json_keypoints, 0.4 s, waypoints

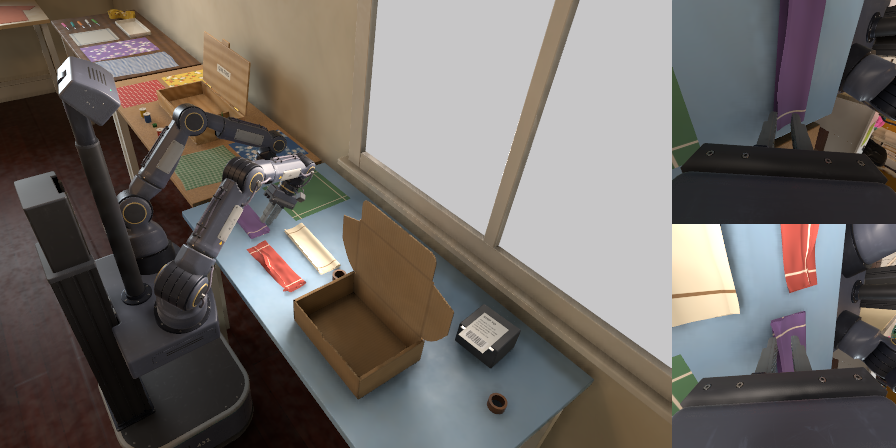R 435 12 33, -65 1 -76, -76 2 65, 20. L 441 199 32, -64 1 -77, -77 2 64, 20. Base. Camera -148 -1155 1070, 47 62 -63, 81 -58 3
{"right": {"points": [512.9, 10.7, 124.4, 450.7, 12.0, 19.9, 420.3, 12.7, 45.6]}, "left": {"points": [517.9, 197.4, 124.0, 425.4, 199.4, 44.9, 455.9, 198.8, 19.3]}, "base": [0.0, 0.0, 0.000]}

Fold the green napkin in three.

{"right": {"points": [526.3, 10.4, 163.2, 485.1, 11.4, 48.8, 450.4, 12.1, 68.2]}, "left": {"points": [531.1, 197.0, 162.2, 455.2, 198.8, 67.1, 489.9, 198.1, 47.7]}}
